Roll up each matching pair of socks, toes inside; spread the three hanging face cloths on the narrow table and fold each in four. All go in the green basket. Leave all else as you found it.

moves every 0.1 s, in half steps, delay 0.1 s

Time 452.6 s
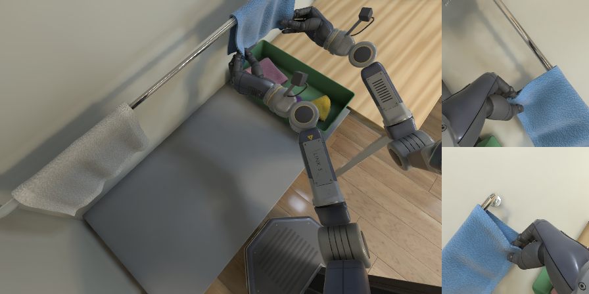C566 R543620402400500506506500600001t515536626i522552626m503551626r487547622l472549610e629655312 L511619370488500599599500512000t516462626i523448626m504449627r488453622l472451610e563642251

R512490482493500493500 L514492481493500493500
R517488479492500491500 L516492477492500491500
R519488475489500488500 L521492474490500490500
R520488472488500486500e521490505 L522492473489500488500e542478491
R519486475489500488500 L521492474489500488500e539476493
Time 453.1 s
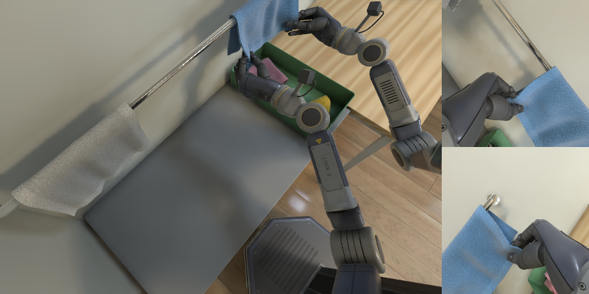C566 R547618398401509506506507600001t515535626i522551626m503551626r487547622l472549610e632654312 L516617365489509599599493512000t516462626i523448626m504449627r488453622l472451610e572639248

R517488479490498490500 L517492476490500490500
R513492484493498493500 L514494481493500493500
R508494487495500496500 L510496486494500495500
hold
hold
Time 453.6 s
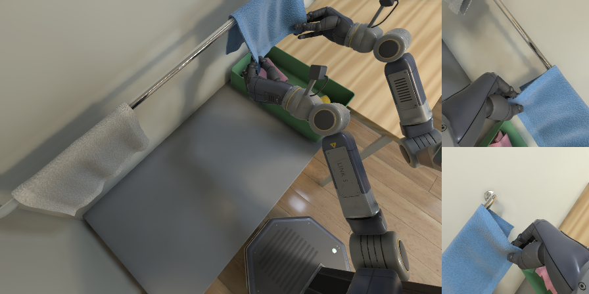C566 R551617394402517505507514599001t515535626i522551626m503551626r487547622l472549610e635653313 L520617361490517598598486513000t516462626i523448626m504449627r488453622l472451610e577636247

hold
R505496489498500497500 L505496489498500497500
R512494482494500492500 L512494482494500495500
R520490472490500490500 L521490474490500490500
R524488464487500487500 L523486467488498486500
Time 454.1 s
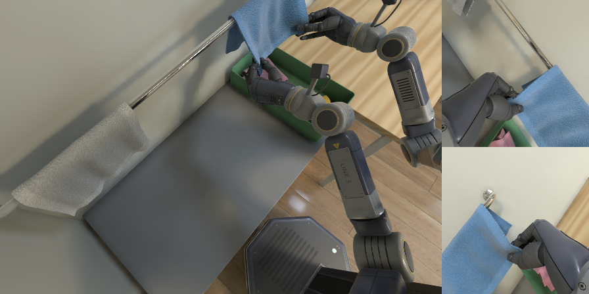C566 R553616390402522504508518598001t515535626i522551626m503551626r487547622l472549610e637652313 L522616358491522597597482513000t516462626i523448626m504449627r488453622l472451610e580633246

R526486460484500484500 L528488459484500484500
R528486456482498481500e536466521 L528488456482500481500e539458490
R527488455481498479500e539460522 L527488455481500479500e538454491
R527490455482500481500e534462521 L527490455480500482500e532458493
R526492453482500481500 L526494453480500482500e520474494
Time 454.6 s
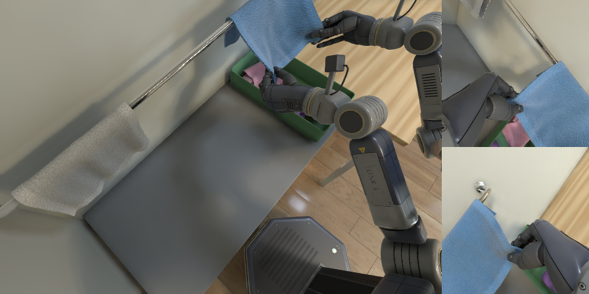C566 R561614380407537499512531594001t515535626i522551626m503551626r487547622l472549610e645643318 L530614347495537593593469517000t516462626i523448626m504449627r488453622l472451610e590623243

R524494450482498481500 L525494451482500481500e509488496
R523494448483498482500 L524494447483500482500e503498498
R523494448483500482500 L524494447483500482500e498502501
R518494449483500482500 L518494449483500482500e496498508
R512494453483498482500 L510496454483500482500e493494515
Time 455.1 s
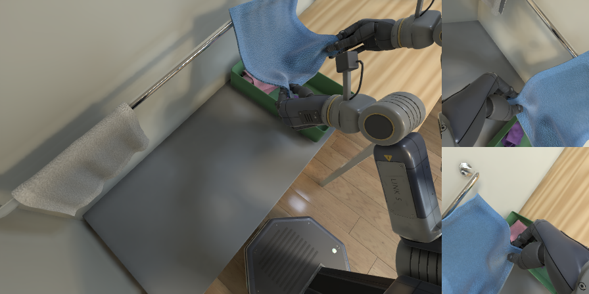C566 R568613367415552492519544588001t515535626i521551626m503551626r487547622l472549610e652633323 L537613334503553585587456524000t515462625i523448626m504449627r488453622l472451610e591622243

R500496461484498484500 L498496462484500484500e489494520
R489496469488500486500 L487496470488500489500
R478498471493500493500 L478498471493500493500
R472500470498498497500 L472500470
R470498467e497478517 L469500468
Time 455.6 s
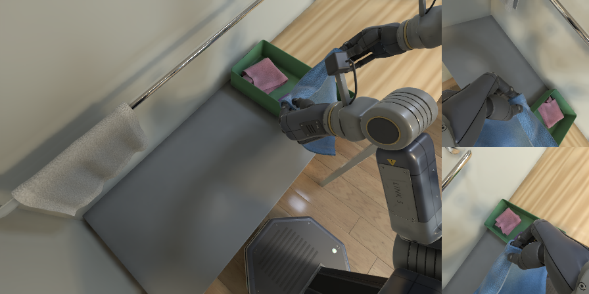C566 R566613357422560486524551583001t515535626i521551626m503551626r487547622l472549610e651625330 L535613324510561579581449529000t515461625i523448626m504449627r488453622l472451610e589621246

R467498467500500500500e506466515 L467500467500500500500
R464500464e496470519 L466500465499500498500
R464500464 L465500466
R464500469 L463500467
R464500469 L464502469
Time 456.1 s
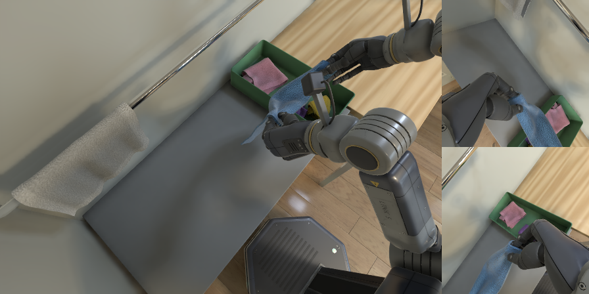C566 R557614348422561486524551583001t515535626i521551626m503551626r487547622l472549610e648618336 L526613316510561579581449529000t515461625i523448626m504449627r488453622l472451610e588621247

R465502470501500502500 L464502472502500503500
R463502474503500505500 L463502474505500507500
R459504479506500505500e475496517 L461504478507500507500e491512501
R458506481507500507500e472494516 L456506482506500505500
R454506483507500507500 L453506484506498505500
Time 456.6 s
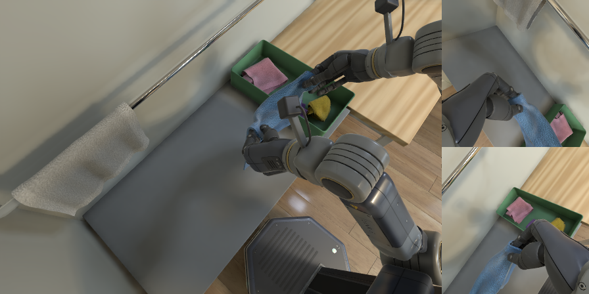C566 R546615342420559487522549584001t515535626i521551626m503551626r487547622l472549610e640616342 L515614309508559581583451527000t515461625i523448626m504449627r488453622l472451610e585624248

R452506487506500505500 L454506486506498505500
R456506489505500504500 L456508489506500505500
R462506490503500505500 L462506490505500507500
R471504493503500505500 L471504493
R482502495 L482502495504500502500
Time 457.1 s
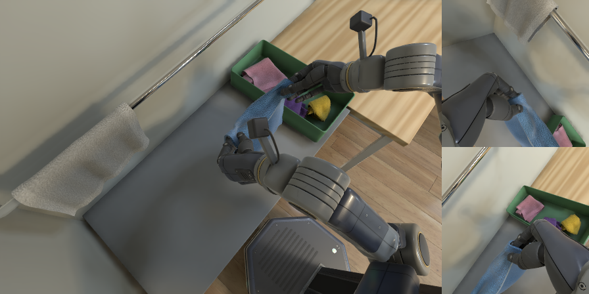C566 R534617339417555490520546587001t515535626i521551626m503551626r487547622l472549610e630617347 L503616307505555583585455525000t515461625i523448626m504449627r488453622l472451610e580627251

R492500496501500502500 L492502496
L497500495500500500500
hold
hold
hold
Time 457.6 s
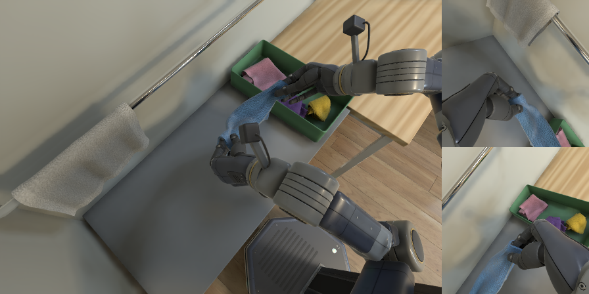C566 R532617339416554490519545587001t515535626i521551626m503551626r487547622l472549610e629617347 L501617306505554584586455525000t515461625i523448626m504449627r488453622l472451610e579628252

hold
hold
hold
hold
hold
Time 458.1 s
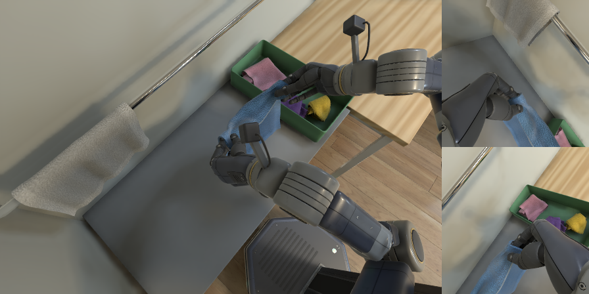C566 R532617339416554490519545587001t515535626i521551626m503551626r487547622l472549610e629617347 L501617306505554584586455525000t515461625i523448626m504449627r488453622l472451610e579628252

hold
hold
hold
hold
hold
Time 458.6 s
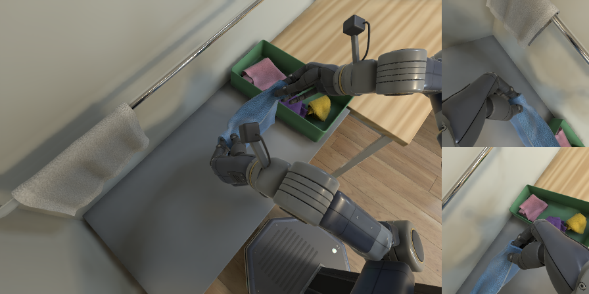C566 R532617339416554490519545587001t515535626i521551626m503551626r487547622l472549610e629617347 L501617306505554584586455525000t515461625i523448626m504449627r488453622l472451610e579628252

hold
hold
hold
hold
hold
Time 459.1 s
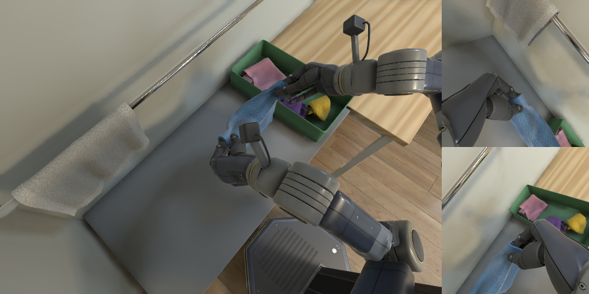C566 R532617339416554490519545587001t515535626i521551626m503551626r487547622l472549610e629617347 L501617306505554584586455525000t515461625i523448626m504449627r488453622l472451610e579628252

hold
hold
hold
hold
hold
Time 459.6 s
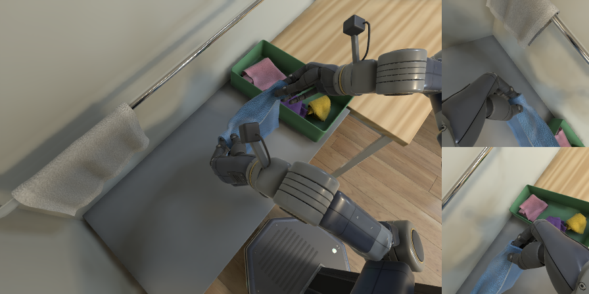C566 R532617339416554490519545587001t515535626i521551626m503551626r487547622l472549610e629617347 L501617306505554584586455525000t515461625i523448626m504449627r488453622l472451610e579628252

hold
hold
hold
hold
hold
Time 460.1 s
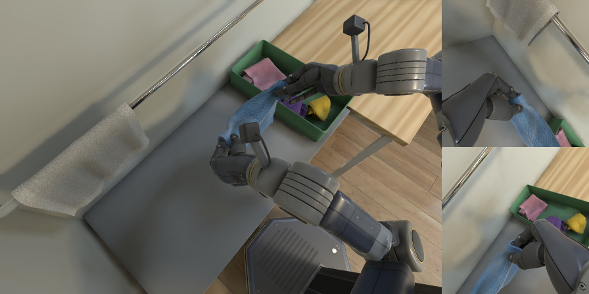C566 R532617339416554490519545587001t515535626i521551626m503551626r487547622l472549610e629617347 L501617306505554584586455525000t515461625i523448626m504449627r488453622l472451610e579628252

hold
hold
hold
hold
hold
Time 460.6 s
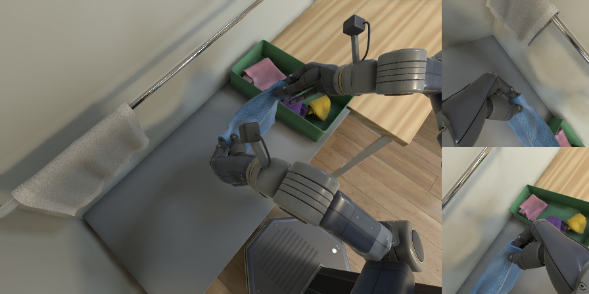C566 R532617339416554490519545587001t515535626i521551626m503551626r487547622l472549610e629617347 L501617306505554584586455525000t515461625i523448626m504449627r488453622l472451610e579628252

hold
hold
hold
hold
hold
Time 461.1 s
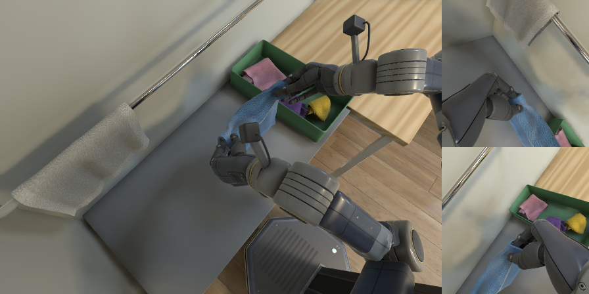C566 R532617339416554490519545587001t515535626i521551626m503551626r487547622l472549610e629617347 L501617306505554584586455525000t515461625i523448626m504449627r488453622l472451610e579628252

hold
hold
hold
hold
hold
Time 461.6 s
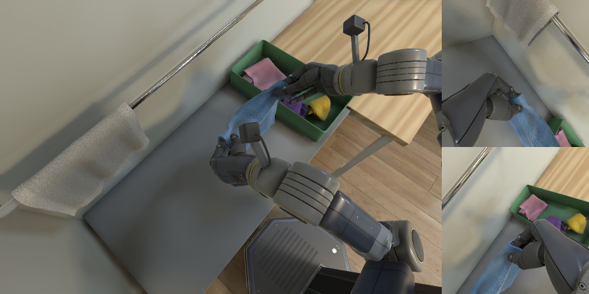C566 R532617339416554490519545587001t515535626i521551626m503551626r487547622l472549610e629617347 L501617306505554584586455525000t515461625i523448626m504449627r488453622l472451610e579628252

hold
hold
hold
hold
hold
